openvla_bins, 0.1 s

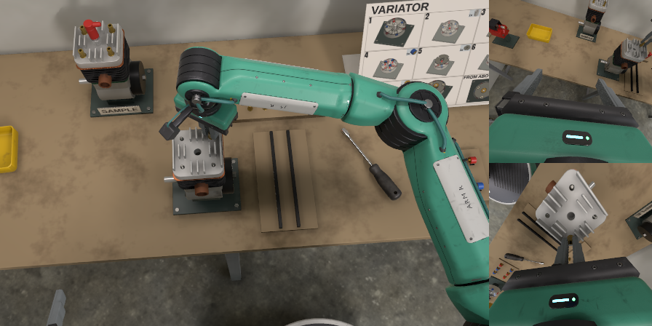R -70 -66 954, 2 38 93, -87 -44 20, 9. L -349 225 721, -15 -47 87, 98 -18 7, 110. Base. Camera 1113, -1 -37 -93

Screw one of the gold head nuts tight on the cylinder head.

128 128 128 128 145 169 0 128 128 128 128 128 128 255 128 128 128
